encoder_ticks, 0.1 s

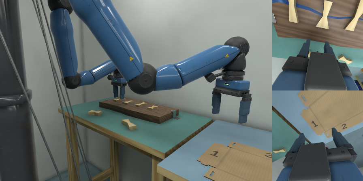R joints 16 26 88 0 -114 -16, 560 -354 160, 0 0 -100, 0 -100 0, 94. L joints 17 -1 114 0 -113 6, 401 316 100, 0 0 -100, 39 -92 0, 50. Torso joints 791. Base. Camera 15 -753 352, 42 89 -18, 90 -43 1
2231,2349,3045,2049,751,1866,94,2246,2035,3349,2047,762,2114,50,791,0,0,2048

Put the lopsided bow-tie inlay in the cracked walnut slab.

2230,2350,3042,2048,752,1866,94,2245,2005,3378,2048,759,2114,50,791,0,0,2048
